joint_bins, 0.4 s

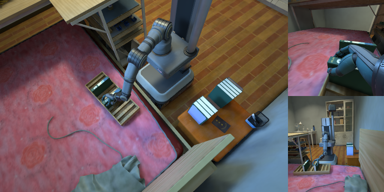R joints -19 79 -9 81 81 -44 34, 601 -36 128, 71 -5 -70, 1 -100 7, 35, tips 12 15 104, 18 63 105, 3 63 105. Torso joints 249. Base. Camera 555 509 1135, -20 -35 -92, -77 64 -8

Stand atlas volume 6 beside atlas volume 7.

131 130 134 119 144 121 116 81 128 132 128 128 125 128 128 125 128 128 128 128 128
